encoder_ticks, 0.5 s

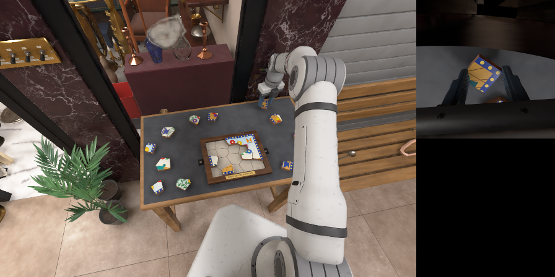R joints -19 62 64 0 54 -28, 718 227 40, 1 0 -100, 73 -68 0, 46. Torso joints 501. Base. Head 26 57. Camera -12 182 739, 49 24 -84, 44 -90 0
1832,2749,2774,2048,2662,1727,46,501,0,0,2048,2348,2692

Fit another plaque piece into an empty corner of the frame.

1798,2623,2974,2044,2588,2033,41,501,0,0,2048,2346,2692
